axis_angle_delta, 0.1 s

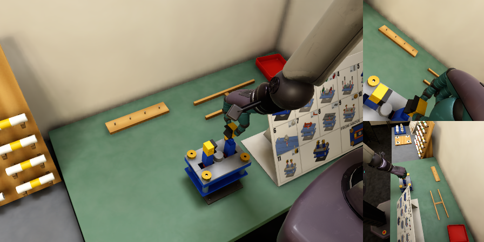R 394 -2 217, 0 0 -100, 98 -18 0, 8, tips 16 32 124, 16 65 125, 6 45 63, -10 43 56, -22 42 51. Camera 65 433 807, 53 -43 -73, -63 -78 0

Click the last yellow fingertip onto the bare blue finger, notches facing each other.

position: -0.1 0.1 -0.2; rotation: -0.21 -0.29 -0.93 2.1; gripper: 0.0; thumb: 0.3 2.1 -0.7; index: 0.3 -2.1 -0.8; middle: 0.0 0.0 0.0; ring: 0.0 -0.1 -0.1; little: 0.0 0.0 0.0
